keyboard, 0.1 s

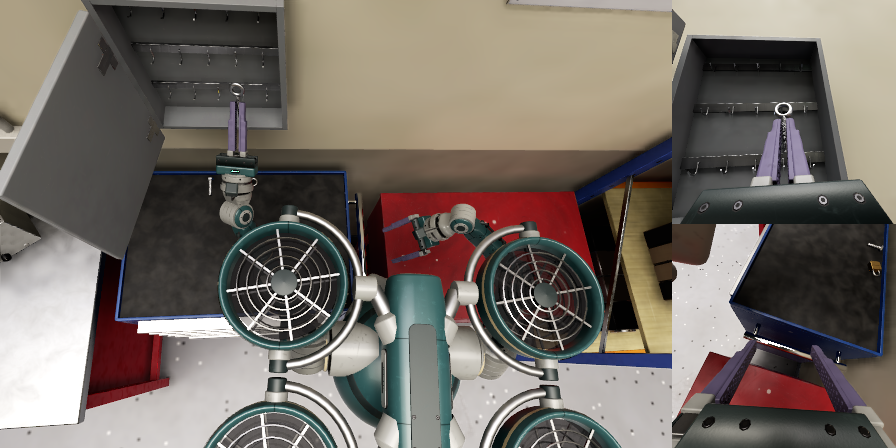R 265 1039 283, -57 82 -8, -27 -9 96, 80. L -130 696 470, 3 -61 79, 100 -3 -7, 6. Camera 2138, 10 95 31, 99 -10 0

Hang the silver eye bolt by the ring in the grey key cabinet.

L> r5 w7 i1 x6
